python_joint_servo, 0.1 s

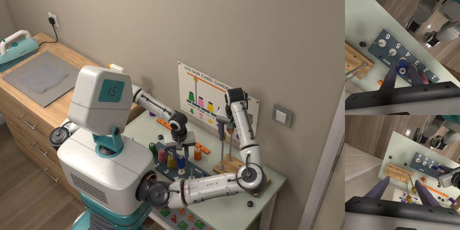R joints 125 58 -99 99 109 -103 34, 441 -310 328, 8 1 -100, -14 99 0, 90. L joints 104 -3 -107 88 105 -73 130, 383 -84 115, 0 0 -100, -67 74 0, 38. Torso joints 363. Base. Camera -547 -761 1554, 57 43 -70, 56 -83 -6
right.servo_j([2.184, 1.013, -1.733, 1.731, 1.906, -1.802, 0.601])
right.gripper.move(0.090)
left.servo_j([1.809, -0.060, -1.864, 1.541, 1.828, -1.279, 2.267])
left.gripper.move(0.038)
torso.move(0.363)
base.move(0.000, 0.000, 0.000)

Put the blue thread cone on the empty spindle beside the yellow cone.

left.servo_j([1.757, -0.070, -1.903, 1.536, 1.778, -1.236, 2.279])
left.gripper.move(0.028)
